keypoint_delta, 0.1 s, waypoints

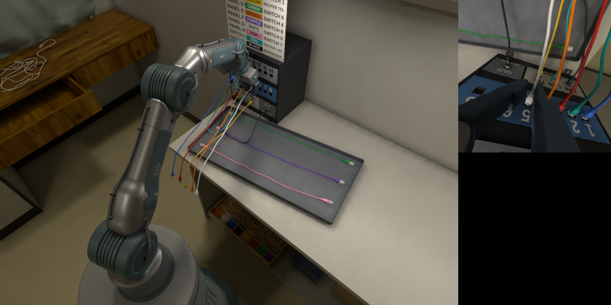R 20 782 975, 23 93 27, -73 -2 69, 13. Base. Camera 1681, -7 77 64, 100 9 0

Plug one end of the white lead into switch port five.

R499498498506499499499499505 B500500500
